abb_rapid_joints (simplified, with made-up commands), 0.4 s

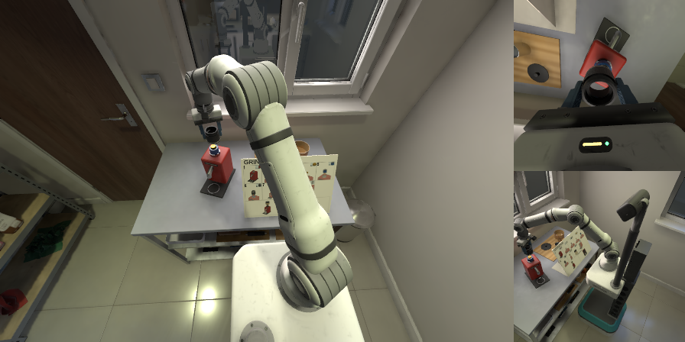R joints -30 37 75 0 68 -166, 604 311 1108, -1 0 -100, -26 96 0, 59. Torso joints 575. Base. Camera -1 147 1600, 62 -3 -78, -5 -100 0
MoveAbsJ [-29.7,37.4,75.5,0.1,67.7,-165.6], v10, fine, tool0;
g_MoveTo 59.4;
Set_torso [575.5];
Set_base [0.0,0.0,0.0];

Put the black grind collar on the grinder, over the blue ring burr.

MoveAbsJ [-30.4,39.0,76.9,0.3,64.6,-164.7], v80, fine, tool0;
g_MoveTo 53.4;
